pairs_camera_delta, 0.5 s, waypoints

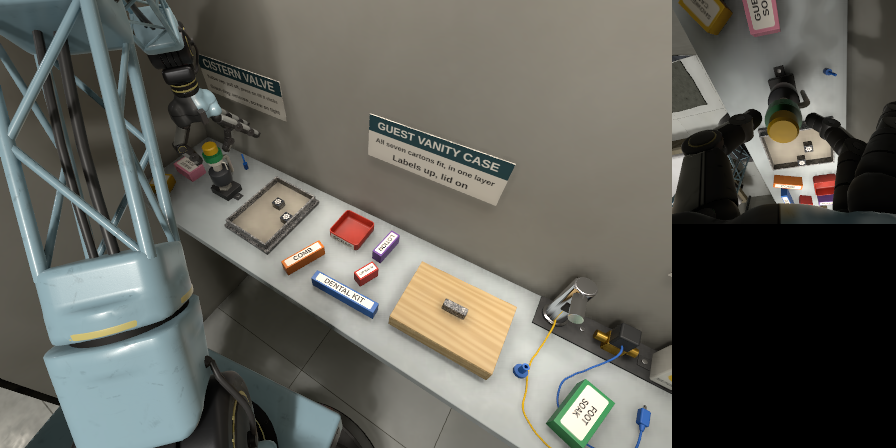R -336 -197 933, 4 63 78, 78 -51 37, 60, tips 0 -43 176, 30 125 157, 0 40 178, -30 125 157. Camera 745, -5 -62 -78

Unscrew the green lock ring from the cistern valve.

position x=+0 y=+0 z=+0 rotation rx=+1.9 ry=+30.8 rz=+38.3 grip=+1 thumb thumb_x=+0 thumb_y=-1 thumb_z=+0 index index_x=+0 index_y=+0 index_z=+0 middle middle_x=+0 middle_y=+1 middle_z=+0 ring ring_x=+0 ring_y=+0 ring_z=+0
